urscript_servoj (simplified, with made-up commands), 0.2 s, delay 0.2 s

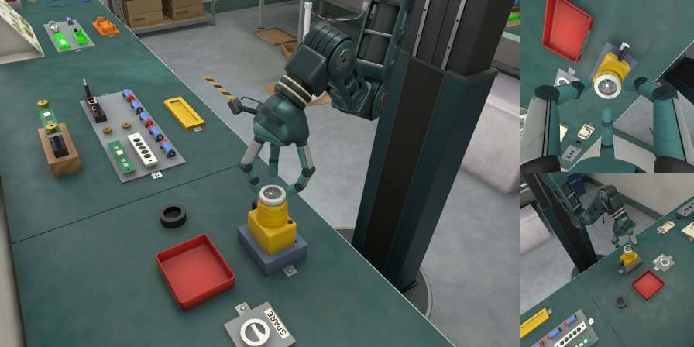R joints -25 9 127 -15 -91 -162, 446 135 179, 12 5 -99, -99 -1 -12, 54, tips 0 -36 152, 30 18 152, -30 18 152. Torso joints 731. Base. Camera 745 609 636, -39 -68 -62, -87 49 1
servoj([-0.4310, 0.1633, 2.2191, -0.2678, -1.5964, -2.8292])
rq_move(162)
set_thumb([0.000, -0.036, 0.152])
set_index([0.030, 0.018, 0.152])
set_middle([-0.030, 0.018, 0.152])
set_torso([0.731])
set_base([0.000, 0.000, 0.0000])

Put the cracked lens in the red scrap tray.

servoj([-0.4234, 0.2206, 2.0854, -0.2561, -1.6452, -2.8426])
rq_move(153)
set_thumb([0.000, -0.038, 0.153])
set_index([0.033, 0.019, 0.153])
set_middle([-0.033, 0.019, 0.153])
